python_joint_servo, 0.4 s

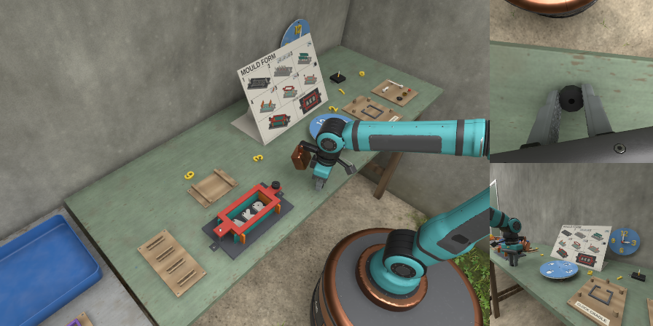R joints -21 -22 133 0 70 1, 387 125 15, 0 0 -100, -35 94 0, 25. Camera 16 838 910, 50 -48 -72, -68 -73 1
arm.servo_j([-0.369, -0.385, 2.313, -0.004, 1.213, 0.015])
arm.gripper.move(0.025)

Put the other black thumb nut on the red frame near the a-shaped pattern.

arm.servo_j([-0.403, -0.388, 2.273, 0.001, 1.238, -0.051])
arm.gripper.move(0.016)
